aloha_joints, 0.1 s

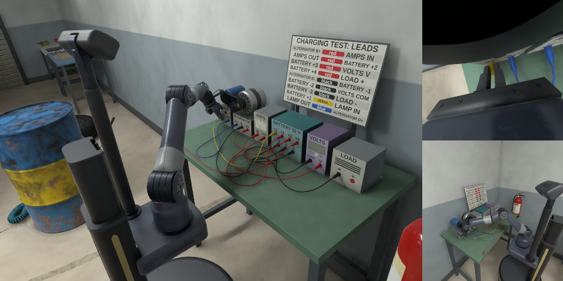R joints -43 54 46 -22 61 51, 607 412 50, 48 -1 -88, 0 -100 1, 11. Torso joints 398. Base. Camera -215 -815 723, 45 75 -48, 82 -56 -10
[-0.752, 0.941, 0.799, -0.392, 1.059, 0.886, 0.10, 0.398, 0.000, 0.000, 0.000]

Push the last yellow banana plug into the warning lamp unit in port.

[-0.749, 0.942, 0.798, -0.402, 1.047, 0.889, 0.00, 0.398, 0.000, 0.000, 0.000]
